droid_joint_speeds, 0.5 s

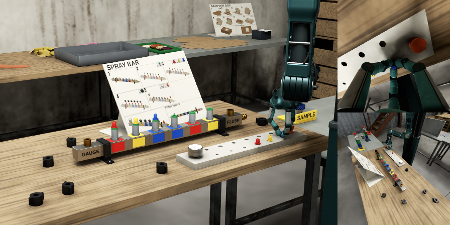R joints 72 -10 107 40 -94 95, 219 -206 41, 0 0 -100, -96 -28 0, 8, tips 0 -12 152, 11 6 152, -11 6 152. Torso joints 823. Base. Camera -575 1468 647, 59 -76 -28, -79 -62 0

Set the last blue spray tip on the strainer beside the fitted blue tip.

[-0.37, -0.04, 0.42, -0.03, -0.07, 0.50, 1.00, 0.000, 0.000, 0.000, 0.000, 0.000, 0.000, 0.000, 0.000, 0.000, 0.000, 0.000, 0.000, 0.000]
